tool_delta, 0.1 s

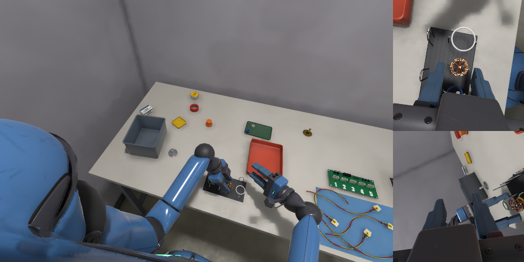R 234 690 355, -57 20 79, -4 96 -28, 42. L 136 790 344, 47 87 -15, -31 0 -95, 42. Base. Camera 862, 0 78 63, 100 0 0

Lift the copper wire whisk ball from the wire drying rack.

R500500500 L497500509500500500500 B500500500
